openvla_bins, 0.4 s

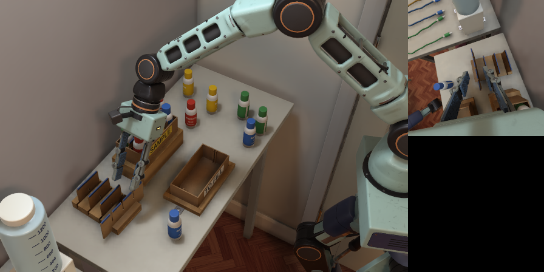R -186 97 1278, -28 88 37, -84 -42 36, 41. Camera 1153, 3 -68 -74

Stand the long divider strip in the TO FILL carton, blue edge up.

120 145 130 123 126 129 40
